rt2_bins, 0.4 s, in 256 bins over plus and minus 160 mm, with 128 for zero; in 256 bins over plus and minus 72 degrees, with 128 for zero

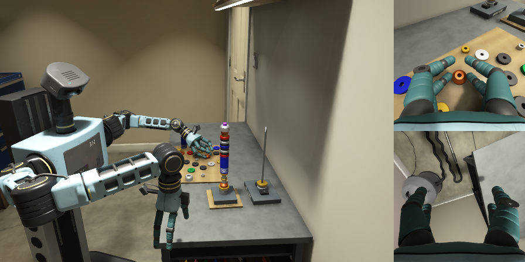R 529 -173 108, 0 0 -100, 0 100 0, 112, tips 19 -66 131, 19 66 131, -19 66 131, -19 -66 131. L 450 473 36, 83 -26 -48, -30 -95 0, 15, tips 19 17 130, 19 -15 129, -19 -21 131, -19 22 131. Base. Camera 810 -773 658, -30 88 -36, 95 31 -2

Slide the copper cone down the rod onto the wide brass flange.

0 128 129 128 128 128 128 0 128 128 128 128 128 128 128 128 128 128 128 128 148 112 171 128 128 127 221 128 128 128 128 128 128 128 128 128 128 128 128 128 128 128
